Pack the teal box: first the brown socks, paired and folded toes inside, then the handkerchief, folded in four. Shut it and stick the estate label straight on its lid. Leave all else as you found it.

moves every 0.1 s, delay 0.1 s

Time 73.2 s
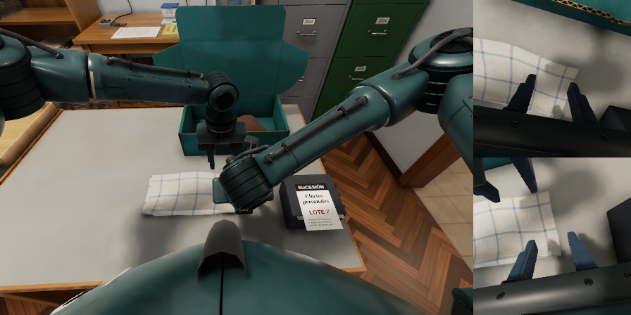C548 R503609318498588547600500505046e569533317 L492610339499600497600501506049e429530309 E497549

R500513500500501500500 L525516497
R500509500 L516511497501500500500
L506504499
hold
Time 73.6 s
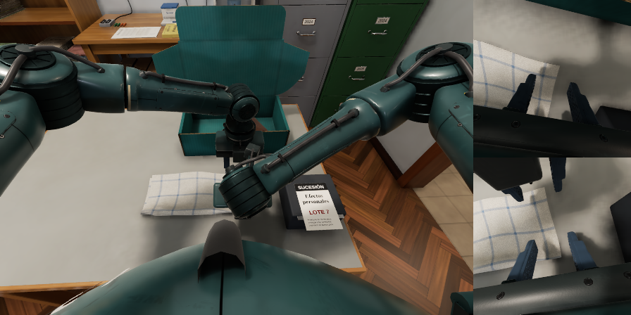C548 R503614318498588547600501502046e568537317 L502615337498600496600502502048e438535311 E497549

hold
R500501500 L500500500
R500503500 L500502500
R500505500 L500505501
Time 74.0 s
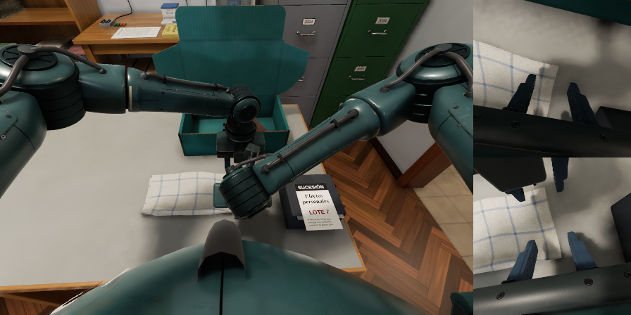C548 R503614318498588547600501502046e568537317 L502615338499600497600501502048e438535311 E497549

R500505500 L499506501
R500505501 L499506501
R499506501500499501500 L499506501500499500500
R499506501e499501500 L500506501
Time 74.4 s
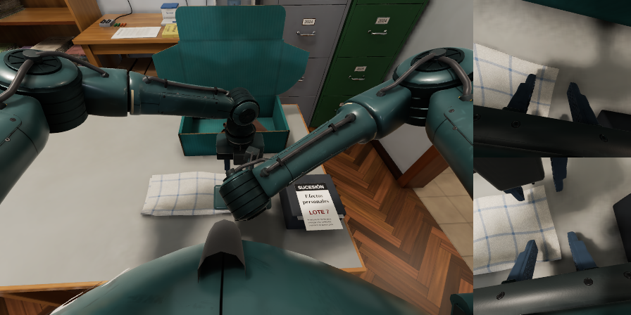C548 R503616319498588547600501502046e568538317 L502618338499600497600501502048e438537311 E497549

R500505501 L500506501
R500505500 L499506500
R500506500 L499506500
R500506500 L500506500
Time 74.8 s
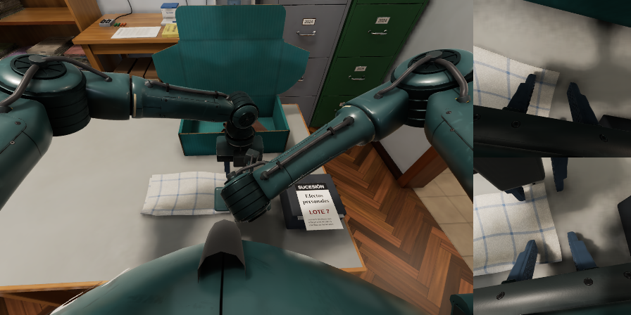C548 R502619319497588547600502503046e567539317 L501620338499600497600501503048e438538311 E497549

R500506500 L500506501
R500506500 L500506500
R500506500 L500506500
R500506500501500500500 L500506500e502501500
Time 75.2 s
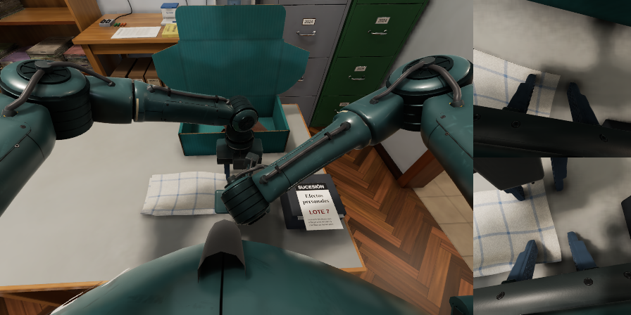C548 R502621319497588547600502503046e567541317 L501623338499600497600501503049e438540311 E497549

R500500500500500500500 L500500500
R500500500499500500503
hold
hold
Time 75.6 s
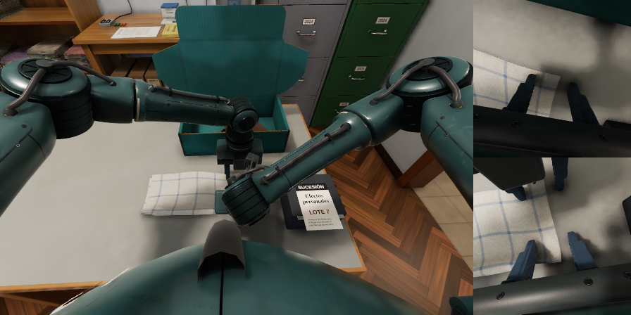C548 R502621319496588548600502503049e567541317 L501623338498600497600502503049e439539311 E497549

L500500500
hold
R501500500 L500501500
L500503500
L500505500
L500500500
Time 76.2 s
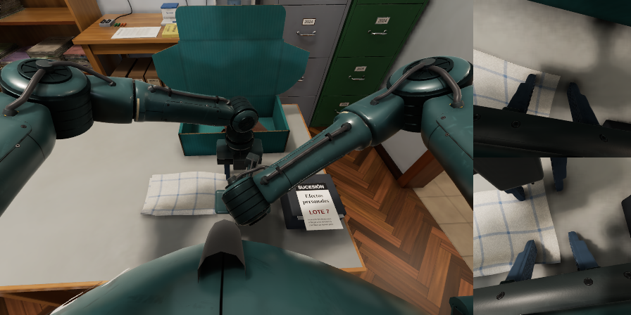C548 R502621319497588548600502503049e567541317 L501623339499600497600502503049e439540311 E497549

hold
hold
hold
hold
hold
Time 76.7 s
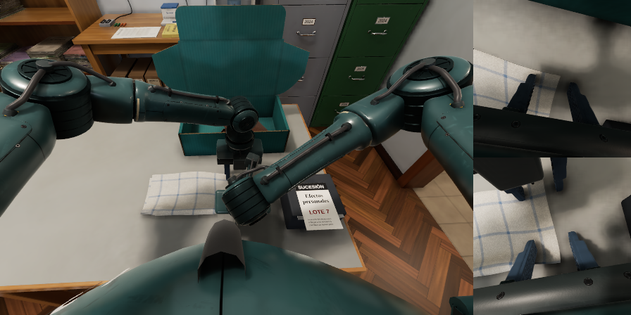C548 R502621319497588547600502503049e567541317 L501623338499600497600501503049e439540311 E497549

R500501500 L500502500
R500503500 L500503500
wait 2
R500503500 L500504500
R500504500500500501500 L500505500500500500500
hold
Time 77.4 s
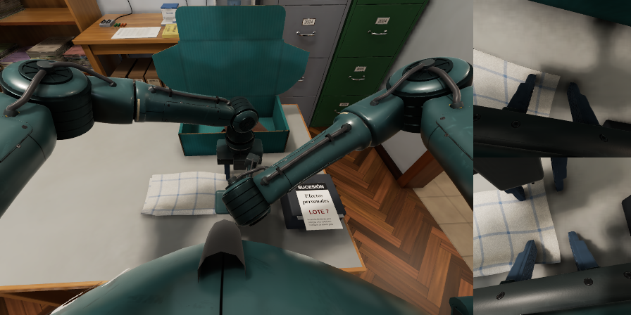C548 R502621319496588548600503503049e568541317 L501623339498600497600502503049e439540311 E497549

R500504500499499500500
hold
hold
L500505500499500500500
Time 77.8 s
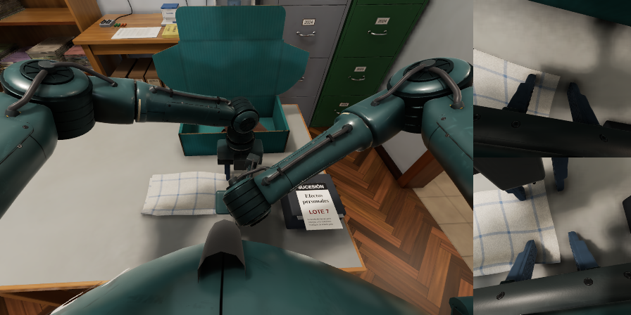C548 R502621319496588548600503504049e568541317 L501623339498600497600502503049e439540311 E497549

L500505500499500501500
hold
L500505500500500500500
hold
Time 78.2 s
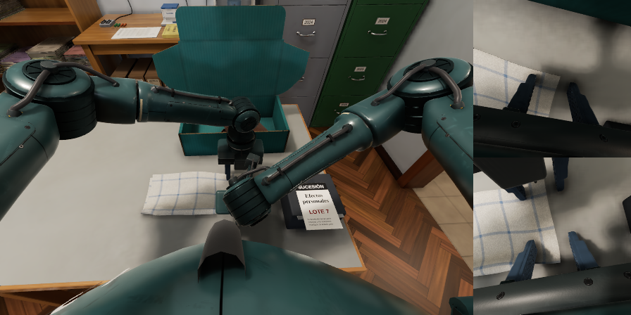C548 R502621319496588548600503504049e568541317 L501623339497600497600503503048e440540311 E497549

hold
R496504500499500501483 L496505500499500501483
R492504500499500501467 L492505500499500502468
R489504500499500503500 L488505500499500503500
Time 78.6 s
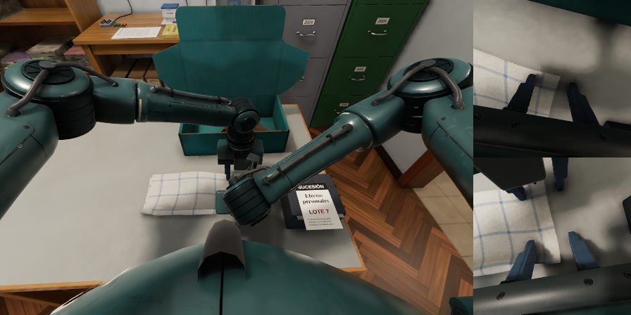C548 R502621319496588548600503503046e568541317 L501623339497600497600503503047e439540311 E497549

R488504500500500504464 L487505500500500504462
R490504500500500504500 L487505500500499505500
R491504500499499504500 L489505500499499505500
R495504499 L493505500
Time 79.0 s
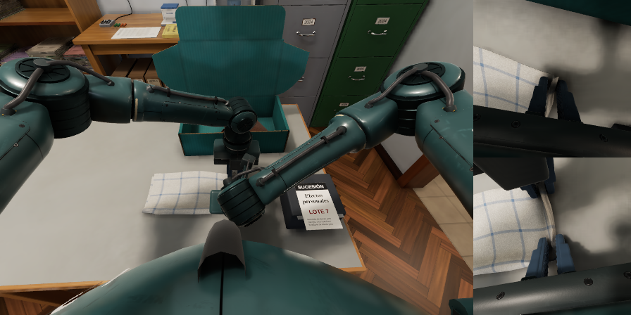C548 R498621319492587548600508503006e566543317 L497623339492600497600508504007e438539311 E497549

hold
L497505501500500501500
hold
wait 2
R493485499499499499500e493489501 L491486500500499499500
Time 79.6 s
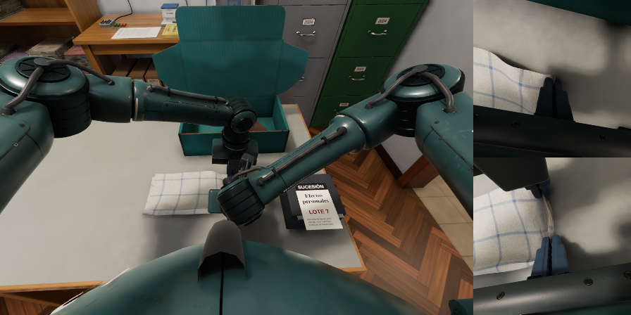C548 R497621319490587548599509504003e566543317 L496623338491600497600509503002e438539311 E497549

R485467500499498497500e487476503 L484467499500497498500
R480456500500497496500 L479455500500497496500
R481457499500497496500 L479455499500497496500
R482458499500497497500e484473499 L479457500500497497500e472476491
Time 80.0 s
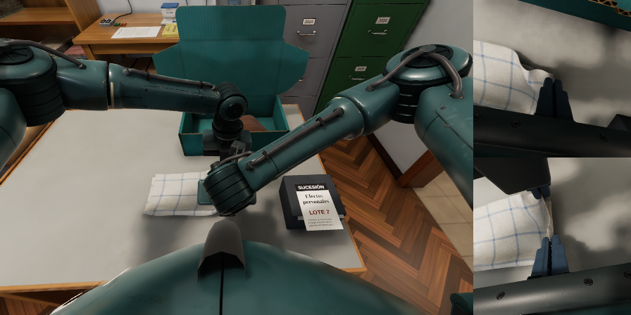C548 R491608319492588547600506507003e561534318 L490610338495600496600505507002e427530309 E497549

R481459499500497497500e484473498 L480458500500497498500e475475489
R482459500500496497500e486475497 L479459500500496498500e476477488
R483461501500494497500e490477496 L479460500501494498500e475480487
R485462503501491498500 L479461501501490498500e476481486
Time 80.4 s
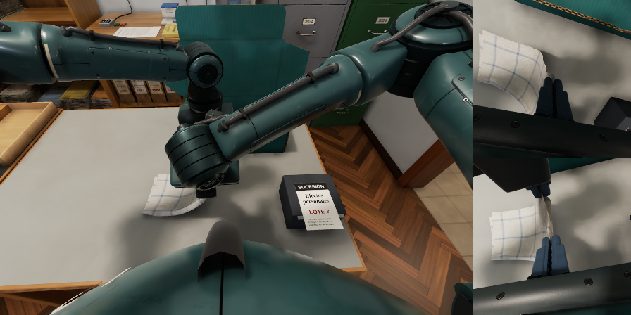C548 R484592319493588547599502511003e556525317 L483594338498600497599502511002e419522306 E497549

R487465504502487498500 L480464501502487498500e479482486
R488465507503484499500 L479465502502484499500e481481485
R489467507502482500500 L479466502502482499500
R490467508502482500500 L479467502503482499500
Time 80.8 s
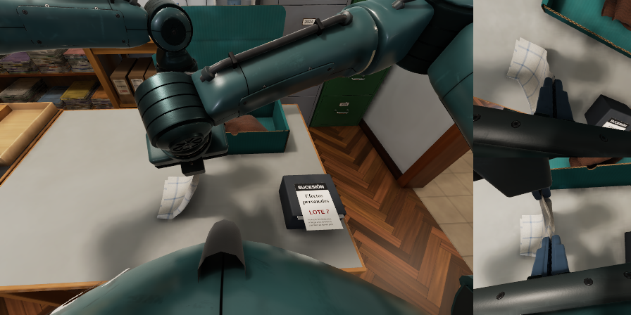C548 R479577321487587548596499528003e556517315 L474579338501600499596499528002e410514300 E497549

R490467508503481499500 L479467502503482500500
R490468508503481499500 L480467503503481500500
R492469508503481499500 L481468503503481499500
R495470510503481499500 L485471504503481499500e492486487
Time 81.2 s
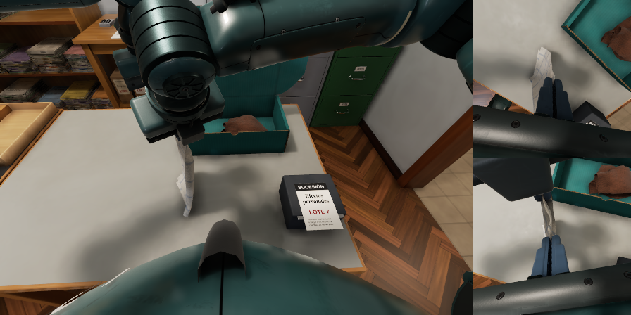C548 R475563324475585546585496552003e561512313 L465565339502600504585496552002e403508293 E497549

R499472513503481499500 L490473506503482498500e497486490
R504476516504482498500 L497476508504482498500
R509480519504482497500 L502479509505482498500
R512482520504482497500e521501497 L507481510505482497500
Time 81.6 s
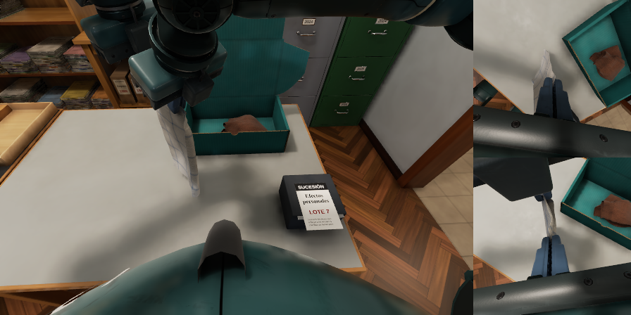C548 R474551329465583543568491572003e567511312 L461553341503600509568491573002e401503289 E497549

R514483522505481497500e522502496 L510482511505482497500
R515483522505481497500 L511483512505482497500
R515483522505482497500 L510484512505482497500
R515483522505482497500 L510483512505482496500
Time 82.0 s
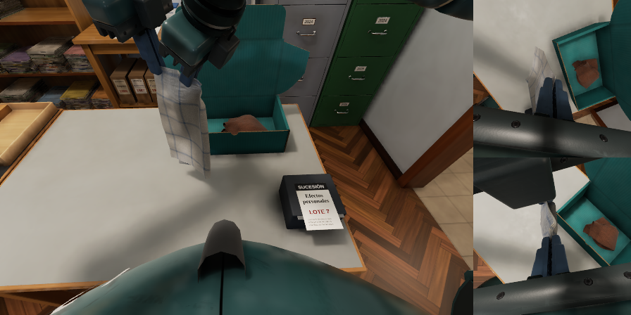C548 R480544338458582538547483587003e576512311 L464545346503598517546483587002e405499289 E497549

R515484522505482497500 L510483512506483496500e512488499
R514486524505483497500 L510485514506484497500
R512487526506484497500 L508488517506485497500
R509491530506487497500 L506491522506487497500
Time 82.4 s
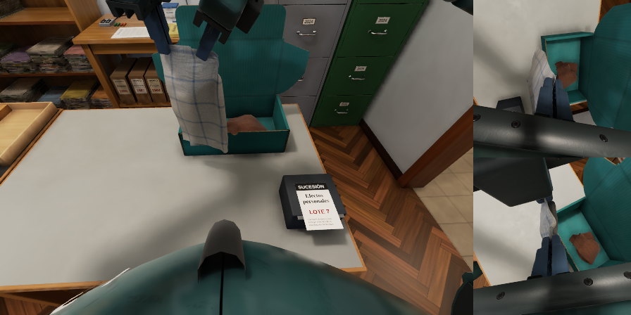C548 R486537347453582533523475594003e581514310 L468539351502597526523474594002e410495289 E497549

R506494533507490497500 L504494527506490497500
R504498537507492497500e492502503 L503498532507492498500
R502501539507493498500e489502504 L502501535507494498500
R501502541507494499500 L501501537507495498500
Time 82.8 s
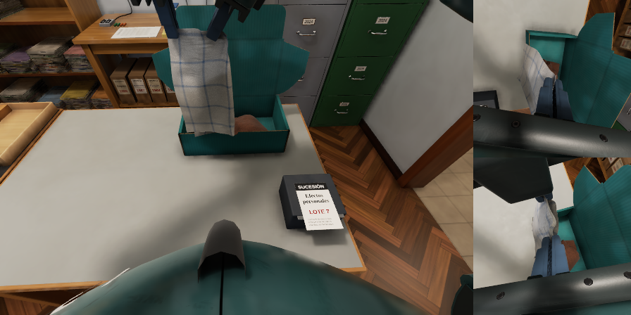C548 R489534361451581533507466594003e578516312 L470536362501594534507466594002e415495292 E497549

R500502540507495499500 L501502537507495498500
R500503539507496498500 L501504535507496498500e516505510
R500506536507496498500 L501506533507496499500
R500510532507497499500 L500509530507497499500
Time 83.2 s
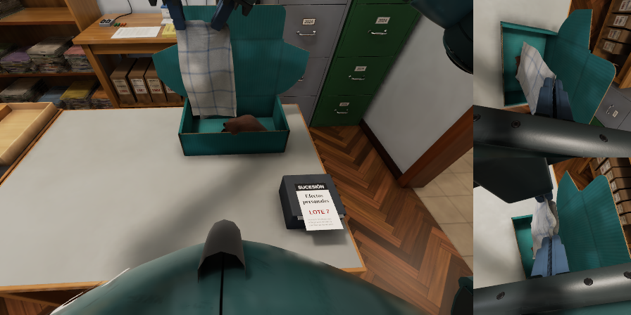C548 R490536379451579537498456590003e570519314 L470538379501590544498456590002e423498297 E497549

R500514529506498500500 L500514528506498499500
R499518526504499500500 L499518525504499500500
R498520523503500500500 L499520522503500500500
R499522520504500500500 L499522520504500500500
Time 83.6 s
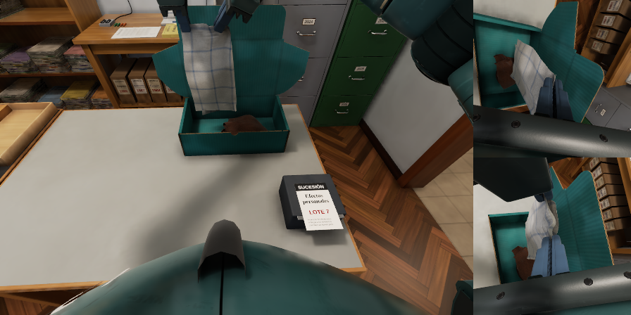C548 R490542391450576541495450587003e564523316 L470544390500587550496450587002e427504302 E497549

R500522518 L499522519
R500523514502500501500 L500522515502500500500
R499522510e498509501 L500523510502500500500
R499523506501500500500 L500523505e500507503
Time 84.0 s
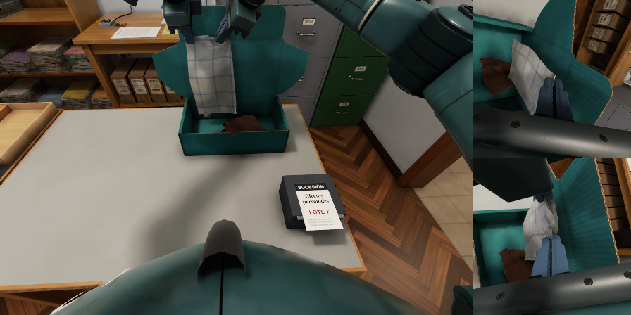C548 R489552398450574544496447585003e562529317 L470553397500585553496447585002e429510305 E497549

R500520503 L499521502
R500514501 L500513501
R501506500 L500506500
L500500500
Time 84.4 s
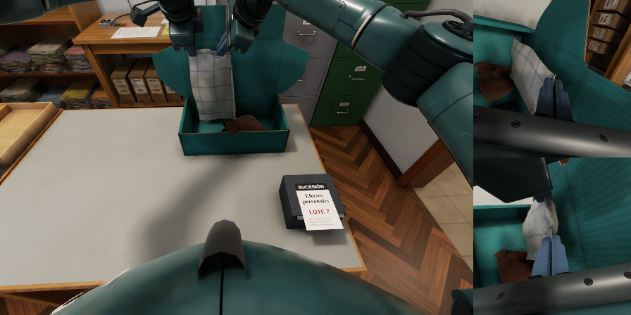C548 R489559399450574544496447584003e563531317 L470560398500584554496446584002e429512305 E497549

hold
hold
hold
hold
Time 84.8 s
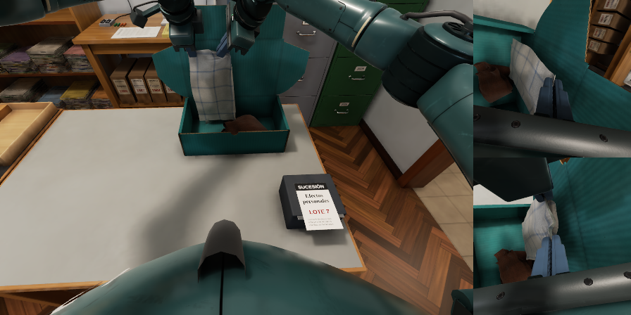C548 R489559399450574544496447584003e563531317 L470560398500584554496446584002e429512305 E497549

hold
hold
hold
hold
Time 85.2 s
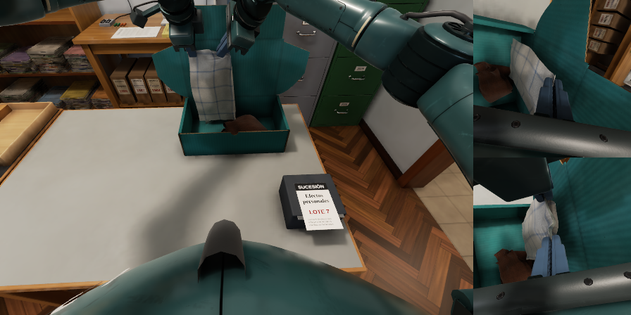C548 R489559399450574544496447584003e563531317 L470560398500584554496446584002e429512305 E497549

R497508496 L498508496499500500500
R495515491 L496516492
R496521487498500500500 L495521488498500500500
R498521484497500500500 L497520485497500500500
R500521481496500500500 L499521481496499500500
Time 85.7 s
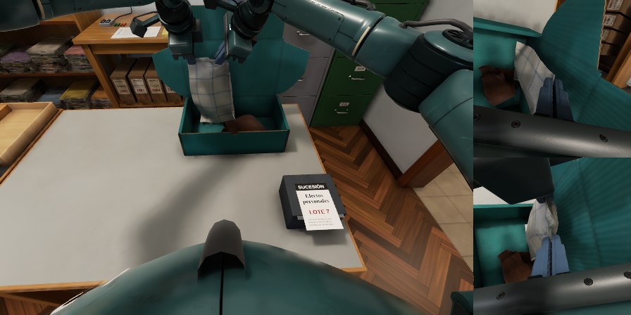C548 R488564396450575544496447585003e565533317 L469565395500585553496447585002e425513305 E497549

R501522480495500500500 L501522479495500500500e491500498
R501522479494500500500 L501523479494500500500e493500498
R501522479495500499500 L501522480495500499500
R501522478495500499500 L501522479495500499500
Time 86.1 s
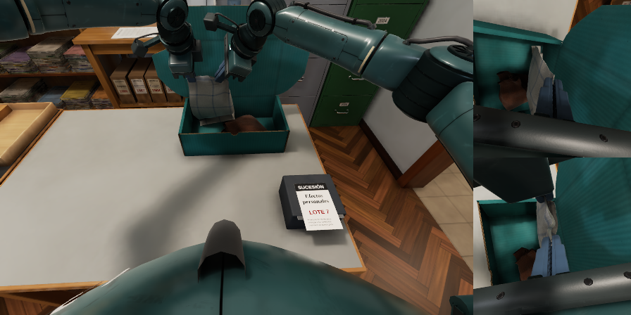C548 R488573388450577539496453588003e571537316 L469574387500588547496453588002e421513304 E497549

R502521479495500500500 L500521479495500500500
R501521478494500500500 L501521478494500500500
R502521479494500500500 L501521478494500500500
R501521478495499499500e508504498 L501521478494500500500
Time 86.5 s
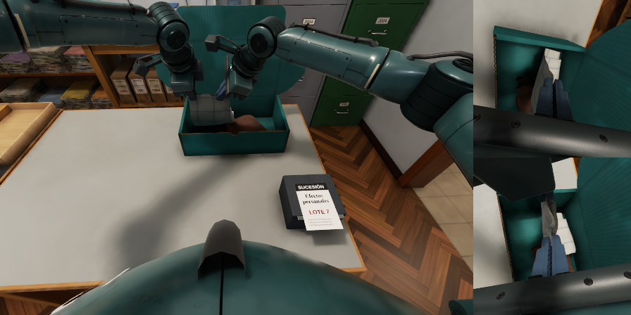C548 R488582379450580533496459591003e575541316 L469583378501591541495460591002e418515303 E497549

R501521479495499499500 L501521479495500500500e496503499
R501519481495500500500 L501521481495500500500e497503500
R501520486496500500500 L500520487496500499500e498505501
R500519501499500500500 L499520501499500500500
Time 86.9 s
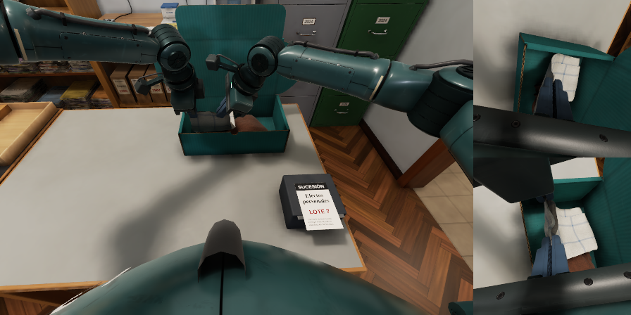C548 R489590370451583527495466594003e578543315 L470592369501594534495466594002e416516303 E497549

R499518515502500500500 L499518516502500500500
R498516524504500500500 L500516524504500500500
R498517525505500500500 L500516524505500500500
R499518524505500501500 L499517523506500500500
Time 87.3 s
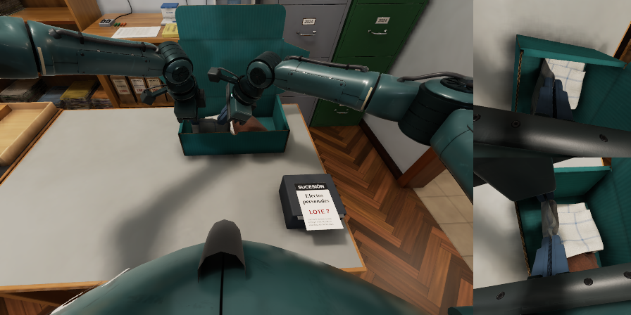C548 R489598374451582528495465594003e576547315 L469599373501594534495466594002e418522305 E497549

R499518523506500501500 L499518523506500500500
R499519522506500500500 L499519523506500500500
R498519521505500500500 L499520522505500500500
R499520519505500500500 L499520519505500500500e513514505
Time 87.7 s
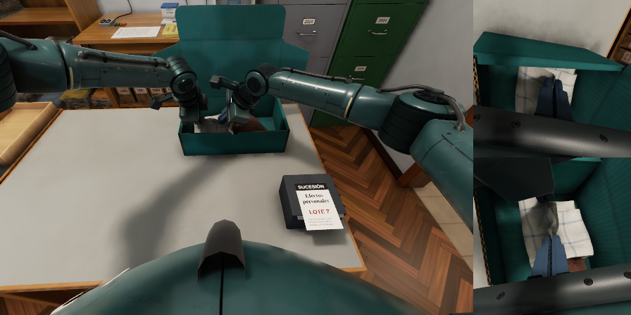C548 R488607385450580535495457590003e568554315 L469608384501591542495458590002e423531308 E497549

R499520517504500501500 L499520516504500501500
R499519514503500501500 L499519514503500501500
R499518511502501500523 L499518511502500500524
R499509507 L499508507
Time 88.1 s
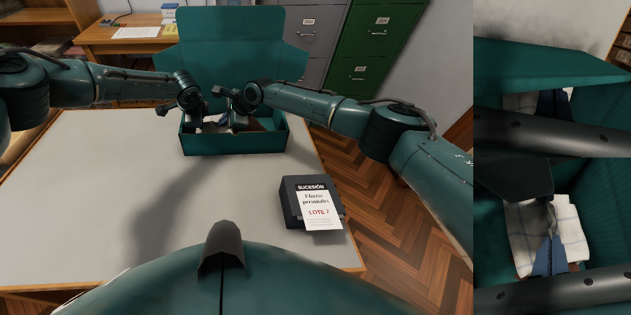C548 R488614391450577538495453588003e564558315 L468616390500589546496454589002e427536310 E497549

R499497503501500500524 L500497502501500500525
R501486503502500500500 L501486502502500500500
R501480504 L500480504
R500475502500500500500 L500475502500500500500
